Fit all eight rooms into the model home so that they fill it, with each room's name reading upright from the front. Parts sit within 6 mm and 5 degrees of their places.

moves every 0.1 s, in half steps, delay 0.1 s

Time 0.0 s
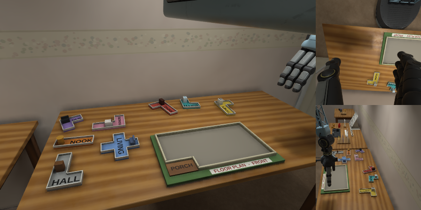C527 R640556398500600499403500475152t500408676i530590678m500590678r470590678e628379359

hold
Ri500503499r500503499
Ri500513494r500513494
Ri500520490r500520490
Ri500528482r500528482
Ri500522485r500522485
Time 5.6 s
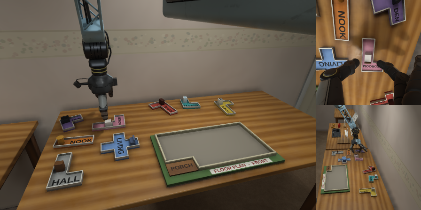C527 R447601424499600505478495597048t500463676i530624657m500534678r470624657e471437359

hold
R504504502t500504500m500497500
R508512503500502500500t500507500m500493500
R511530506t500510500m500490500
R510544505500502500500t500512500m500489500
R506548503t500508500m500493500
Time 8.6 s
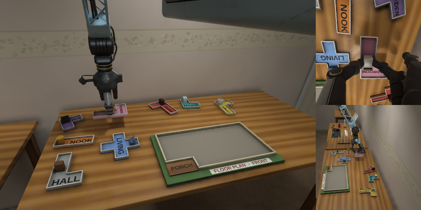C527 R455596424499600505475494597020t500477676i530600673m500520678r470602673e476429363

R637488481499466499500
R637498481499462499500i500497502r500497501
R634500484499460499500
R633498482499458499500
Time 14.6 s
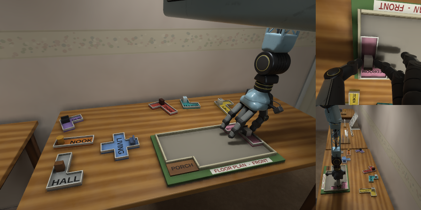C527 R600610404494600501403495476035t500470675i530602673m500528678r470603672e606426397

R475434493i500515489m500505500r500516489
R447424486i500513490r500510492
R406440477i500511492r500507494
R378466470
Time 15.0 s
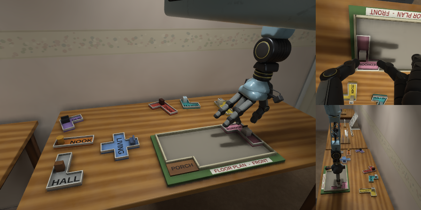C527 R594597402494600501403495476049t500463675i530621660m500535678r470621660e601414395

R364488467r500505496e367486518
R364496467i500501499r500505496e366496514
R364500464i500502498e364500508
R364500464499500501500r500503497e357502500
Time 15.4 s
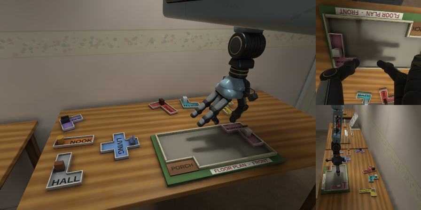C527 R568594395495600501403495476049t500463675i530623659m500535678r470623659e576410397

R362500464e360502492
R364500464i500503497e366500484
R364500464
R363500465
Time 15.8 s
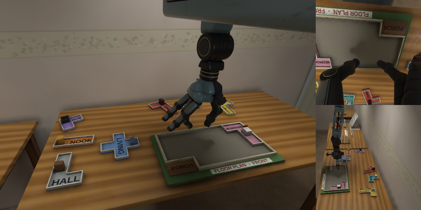C527 R541594388494600501403495476049t500463675i530622659m500535678r470624657e547410396

R363500465497500500500
R366500465
R366500465
R364498464
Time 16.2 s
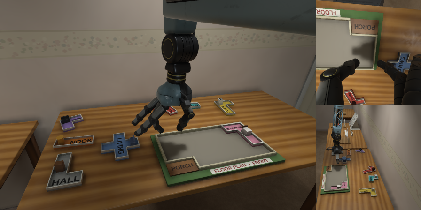C527 R514594381495600499403495477049t500463675i530622659m500535678r470624657e522410388

R363498462
R364500464
R366500465
R364500464
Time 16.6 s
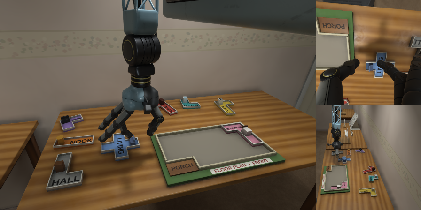C527 R486594374495600499403495477049t500463675i530622659m500535678r470624657e499410376

R366498463
R364498464499500501500
R366498465
R366500465
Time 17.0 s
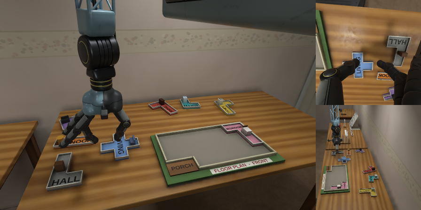C527 R459594367495600499403495477049t500463675i530622659m500535678r470624657e481411360

R367504464e429522419
R373508464
R392516471
R416526476
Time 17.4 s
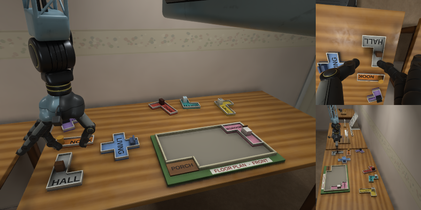C527 R433595360495600499403495477049t500463675i530622659m500535678r470624657e467415345

R450532489
R475532493
R493524498
R500516500
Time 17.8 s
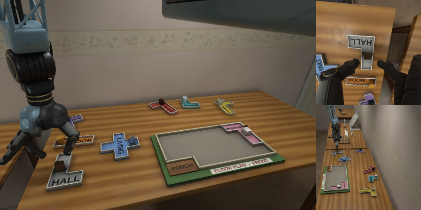C527 R424602357495600499403495477049t500463675i530622659m500535678r470624657e461423338

hold
hold
hold
hold
hold
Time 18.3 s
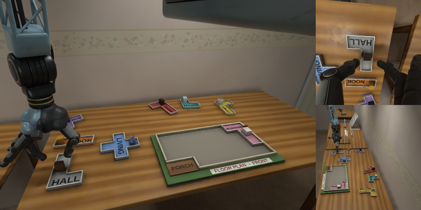C527 R424603358495600499403495477049t500463675i530622659m500535678r470624657e460425339

R501518501500502500500t500503500i500503498m500497500
R503534503500504500500t500506500m500494500
R504544502t500510500m500490500
R501540501t500511500m500489500
R501530499t500511500m500489500
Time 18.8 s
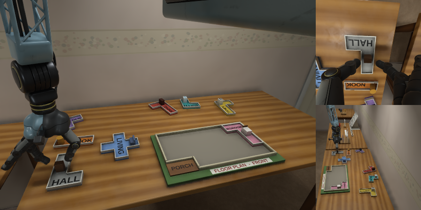C527 R424608358495600499402495479039t500467675i530624657m500530678r470624657e460430340

R500520500t500503500i500500501m500495499
Rt500512496i500495504m500481493r500495504
Rt500522491i500493506m500466484r500493506
Rt500529486i500490508m500458476r500493506
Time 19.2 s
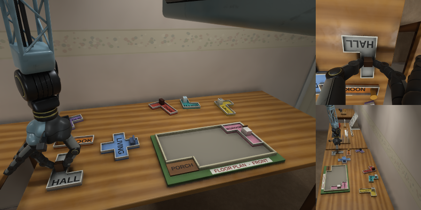C527 R424613358495600499402495478022t500475675i530624657m500521677r470624658e459434340

Ri500493505m500460478r500492506
Rt500529487i500496503m500459478r500492506
Ri500498501r500492506
Rr500492505
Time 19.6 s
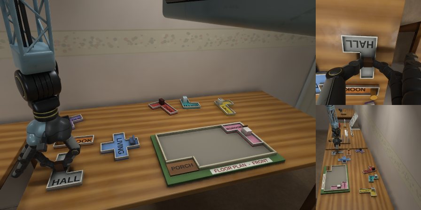C527 R424613358495600499402495478019t500477674i530608670m500519677r470614665e459434340

Ri500501499m500459477r500492505
R500492500r500492505
R500480500r500492505
R500464500
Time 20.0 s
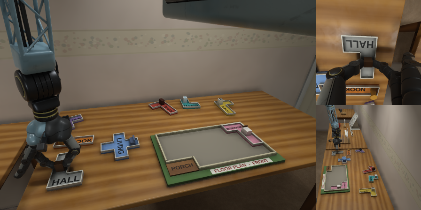C527 R424613358495600499402495478019t500477674i530604673m500519677r470605671e459434340

R501456499
R500466500
R501486499499500499500
hold
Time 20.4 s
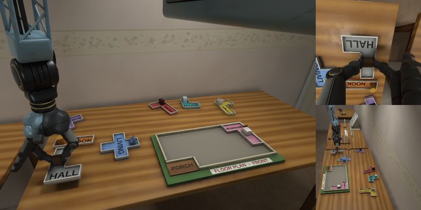C527 R424606358495600499403495478019t500477674i530604673m500519677r470599675e460427339

R499500501
hold
R504484502
R507460502
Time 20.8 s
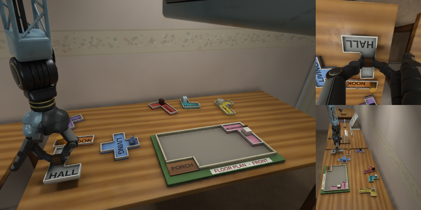C527 R424605358495600499402495478019t500477674i530604673m500519677r470599675e460427339

R534438507
R574434513
R615450522
R636472528
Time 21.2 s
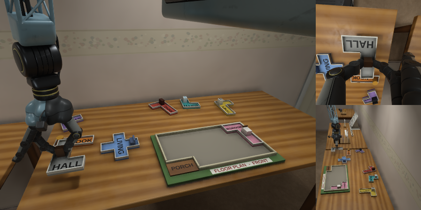C527 R430596359495600499403495478019t500477674i530604673m500520677r470599675e465417342

R643492527
R646498527
R646500527
R646500527
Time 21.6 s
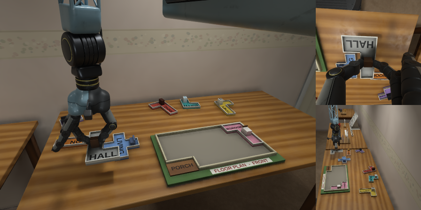C527 R458592364495600499403495478019t500477674i530604673m500519677r470599675e479409357

R646502527
R646500527500498500500
R646500527e603500577
R647500528e611502575
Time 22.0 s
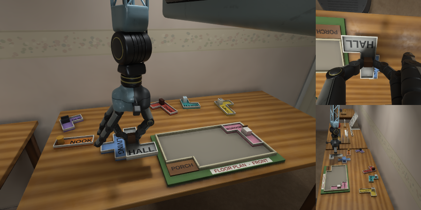C527 R487592369494600499403494478019t500477674i530604673m500519677r470599675e497408373

R647500528e617504569
R646500527e620502561
R646500527e622502554
R646500527e627502547
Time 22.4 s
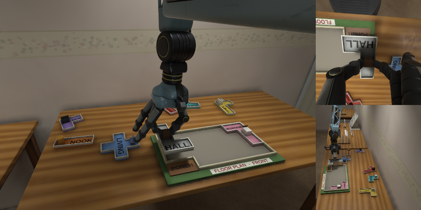C527 R516592375494600499403494477019t500477674i530604673m500519677r470599675e520408387

R646500527e634502540
R646500527e639500531
R645500525e642500522
R640498526
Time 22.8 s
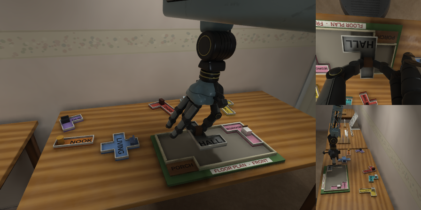C527 R545592380494600498403494477019t500477674i530604673m500519677r470599675e547408395

R639500525
R638504526
R629512523
R610526519
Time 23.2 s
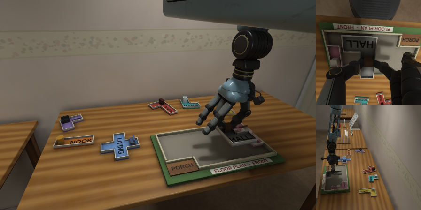C527 R573592385494600498403493477019t500477674i530604673m500519677r470599675e576408397

R580538514
R543542509
R515536502
R501526501
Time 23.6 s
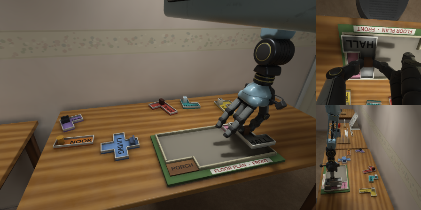C527 R590599388493600498403493477019t500477674i530604673m500519677r470599675e594415396

R499514499
R499506501501498499500
hold
hold
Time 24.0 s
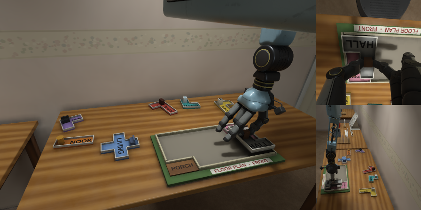C527 R590603388494600499403494477019t500477674i530604673m500519677r470599675e593419398

hold
hold
R501504501499500501500
R501508501496502501500
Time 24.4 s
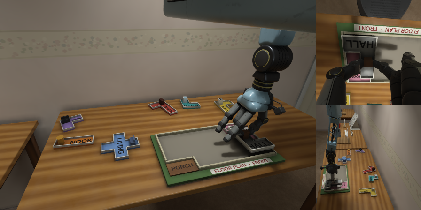C527 R590603388494600499403494477019t500477674i530604673m500519677r470599675e592419398

R501510501
R500508500
R500506500
R500504500
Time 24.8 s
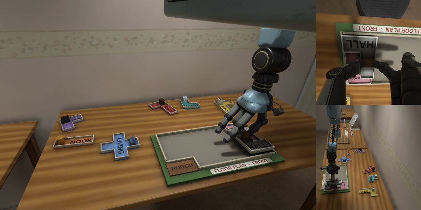C527 R590605388494600497403493477019t500477674i530604673m500519677r470599675e595420398

R500506500
R500510500
R500514500
R500516500
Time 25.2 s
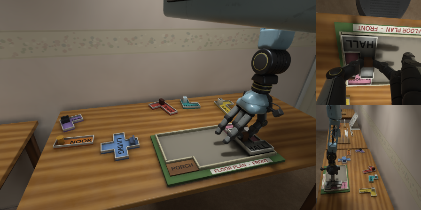C527 R590606388494600497403493478019t500477674i530604673m500519677r470599675e595422399

R501514499
R503508500
hold
R504500502
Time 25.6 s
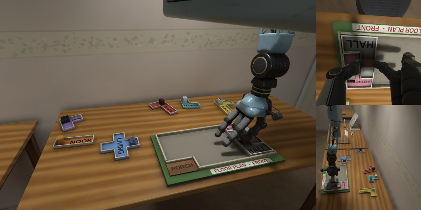C527 R590609388494600497403493478019t500477674i530604673m500519677r470599675e595425400

R504500502
hold
hold
hold
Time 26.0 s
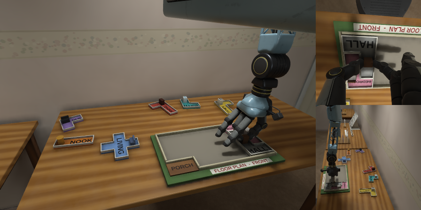C527 R591609389494600497403493478019t500477674i530604673m500520677r470599675e595425399

R501500499t500515495i500502499m500478491
R501502499t500501500i500501500m500499500
Rt500499500m500501500
hold
Rt500499499i500499500
Rt500499500i500500501m500500499r500502499
Rt500495500i500502499m500505500r500505497
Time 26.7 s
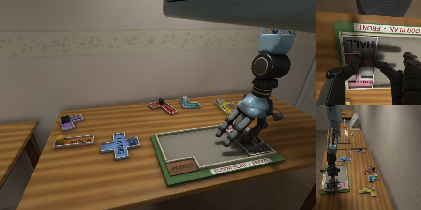C527 R591609389494600497403493478024t500475675i530604673m500522677r470599675e595425399

R500496500t500489500i500512492m500511500r500514491
R500478500t500489501i500510493m500512501r500518488
R500454506t500493501i500515489m500507501
R501432534i500508494r500513490
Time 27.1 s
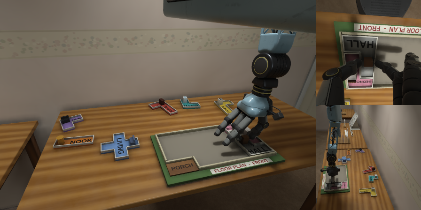C527 R591608389494600497403493478040t500468675i530611668m500531677r470610668e595424399

R505426568i500509493
R509444608i500507494r500506495
R511470634500502500500
R509492646i500504496
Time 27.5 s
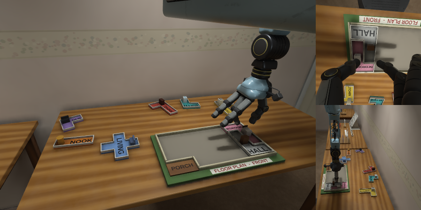C527 R592595401494600497403494477045t500465676i530621661m500534678r470623658e601411393

R509498649501504501500
R510500648
R511498646503504500500i500504496e515548511
R510500648e502556517
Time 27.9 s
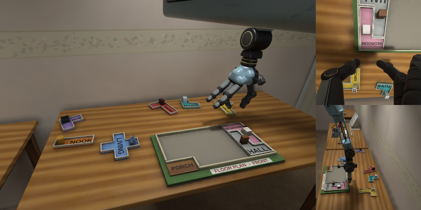C527 R594594430494600497402493479045t500465676i530621660m500534678r470624657e611417392

R507500648501502499500i500505496e496564520
R510502645501502499500i500505496
R510506642504504499500i500503497
R508518625
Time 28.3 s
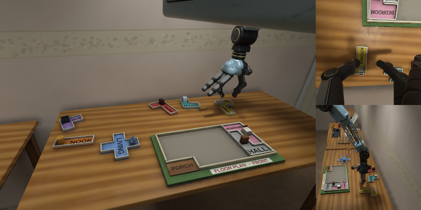C527 R596594460494600497402494481045t500465676i530624657m500534678r470624657e611430396

R504530599
R504538561
R501536531i500504497
R501528510
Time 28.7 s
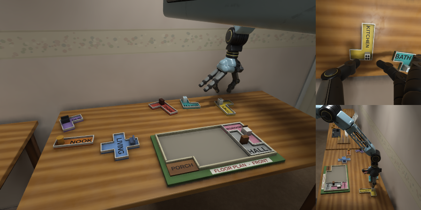C527 R598599480494600498402494482045t500465676i530622659m500534678r470624657e608448400

R500520503i500502498
hold
R499504499
hold
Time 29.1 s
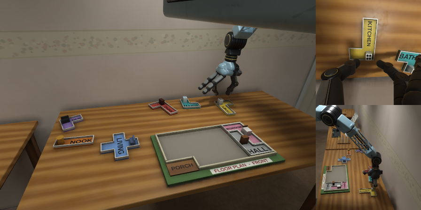C527 R598603482495600499402495482045t500465676i530625657m500534678r470624657e607453400

hold
hold
R496518496t500502500m500498500
R495536491500502500500t500505500m500495500
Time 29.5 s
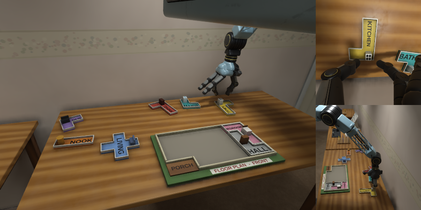C527 R598603482495600499402495482045t500465676i530625657m500534678r470624657e607453400

R495546491t500508500m500491500
R499538499t500511500m500489500
R499530499t500512500m500488500
R500520500t500504499i500499501m500494498
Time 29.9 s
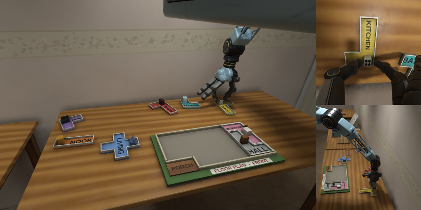C527 R597612480495600499402495483028t500473676i530625657m500524678r470624657e606459401

Rt500513496i500495504m500480493r500497502
Rt500522491i500493506m500467484r500494505
R500500500t500529487i500493506m500460478r500492507
Rt500529486i500492506m500460477r500492506
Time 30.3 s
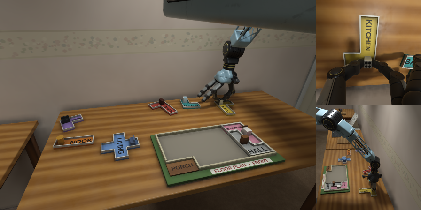C527 R597613481495600499402495483015t500478675i530620661m500517676r470621660e605461401

Ri500492506m500461478r500492506
Rt500527487i500492506m500461479r500492506
Rt500526488i500492505m500462480r500492505
R500498500i500492505r500492505
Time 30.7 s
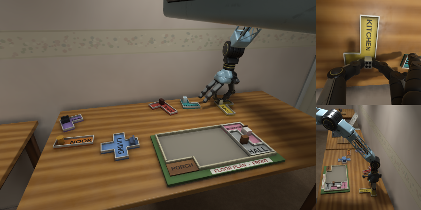C527 R597613481495600499402495483015t500479675i530611668m500517676r470612668e605461401

R500490500i500493504m500463480
R500480500t500525488i500492504r500494504
R500464500m500463481r500494503
R499458499t500525489i500494503
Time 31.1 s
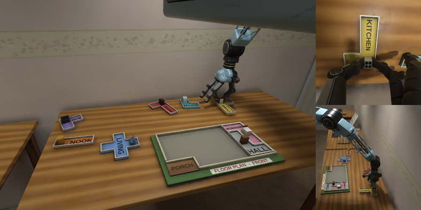C527 R597611481495600499402495483015t500479675i530602673m500518677r470603673e605460401

R500466500i500494503m500464481r500498501
R499486499r500497501
hold
hold
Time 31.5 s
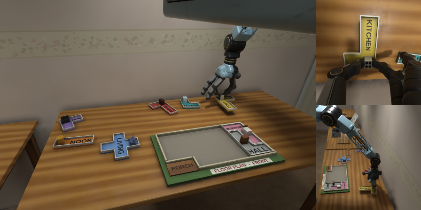C527 R597606481495600499402495483015t500479675i530595676m500518677r470599675e606454401

Rt500524489r500497501
R500486497
R499462496
R494440478500510500500
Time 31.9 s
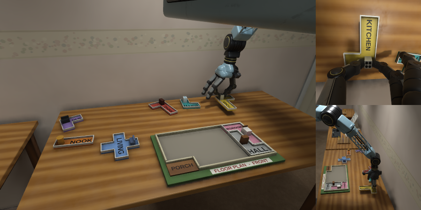C527 R597604480495600499402495483015t500479675i530595676m500518677r470595676e606453401

R481434447499522501500
R473446419497536500500
R469466407497548500500
R466484404497558500500
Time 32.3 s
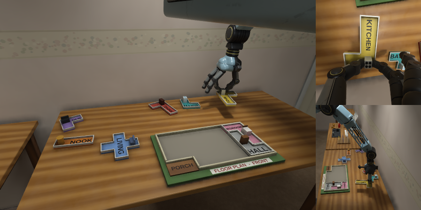C527 R593593469495600500400495501015t500479675i530595676m500518677r470595676e606435399

R468496405499564501500
R468498408499564501500
R469500409497566500500
R467500411497566500500
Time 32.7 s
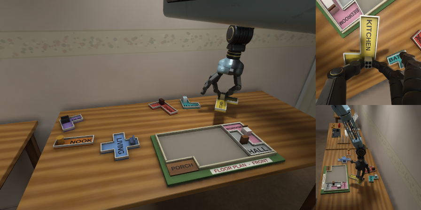C527 R587592450495600503410494543015t500479675i530595676m500518677r470595676e598421398

R469500412497566500500
R470500411499564501500
R468500408499564501500
R468504405497560500500
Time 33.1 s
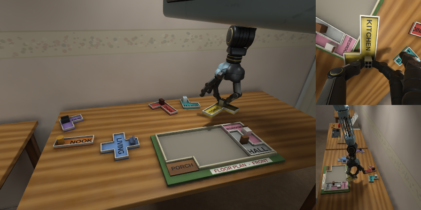C527 R581592432496600504439494579015t500479675i530595676m500518677r470595676e587413397

R466508404497556500500
R469520409497546500500
R474532427500534500500
R482540451500520500500
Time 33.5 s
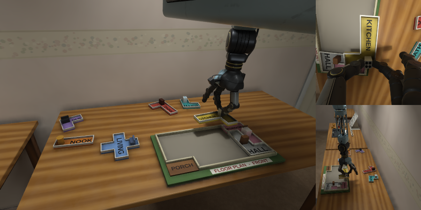C527 R574594414498600505471495596015t500479675i530595677m500518677r470595676e579410397

R491540476
R496530493
R499522499
R500512500
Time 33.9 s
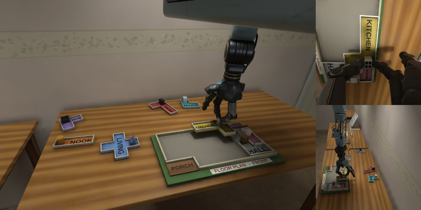C527 R573602409498600505477495597015t500479675i530595677m500518677r470595676e578417400

R500504500m500465482
hold
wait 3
R499504501500502500500
R497508500
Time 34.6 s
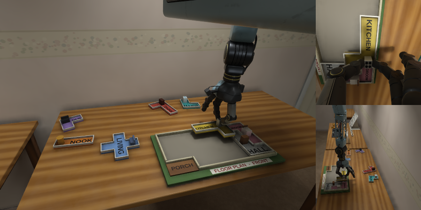C527 R572603409498600505477495597015t500479675i530595677m500518677r470595676e578418400

R497510500
R500510500
R500512500
R500516500
